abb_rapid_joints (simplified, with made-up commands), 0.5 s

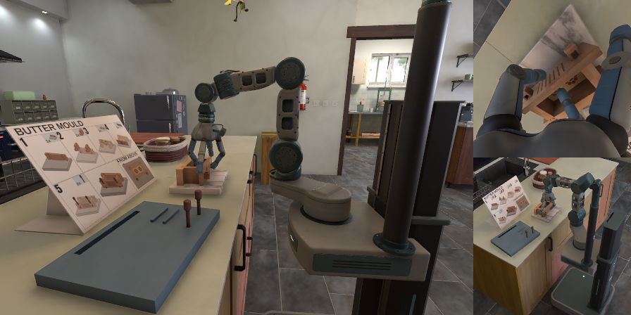R joints 43 -37 -8 116 -2 69 -6, 472 -141 80, 4 1 -100, 100 2 4, 36, tips 0 -28 157, 119 0 142, 0 27 157, -121 0 141. Torso joints 532. Base. Camera 283 723 323, 8 -97 -24, -100 -8 0
MoveAbsJ [43.5,-37.1,-7.9,116.3,-2.0,69.2,-5.8], v10, fine, tool0;
g_MoveTo 36.1;
Set_thumb [0.0,-28.0,157.2];
Set_index [119.2,0.0,142.1];
Set_middle [0.0,27.0,157.1];
Set_ring [-120.7,0.0,141.2];
Set_torso [531.5];
Set_base [0.0,0.0,0.0];

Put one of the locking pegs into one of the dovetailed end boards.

MoveAbsJ [41.8,-40.4,-12.6,114.8,0.2,73.4,-8.3], v80, fine, tool0;
g_MoveTo 36.2;
Set_thumb [0.0,-28.8,157.2];
Set_index [123.8,0.0,138.3];
Set_middle [0.0,27.4,157.0];
Set_ring [-123.7,0.0,138.2];
Set_base [-0.1,0.0,0.0];
